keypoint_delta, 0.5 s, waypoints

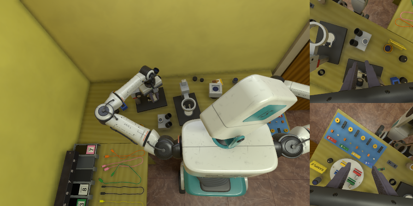R 445 1053 465, 0 100 0, -91 -1 -41, 68. L -160 1011 551, 1 100 -7, -83 -3 -55, 24. Base. Camera 1240, -14 88 45, 99 16 0

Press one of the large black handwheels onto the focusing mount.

R500500500500499500500500500 L345569437504500503488499521 B500500500
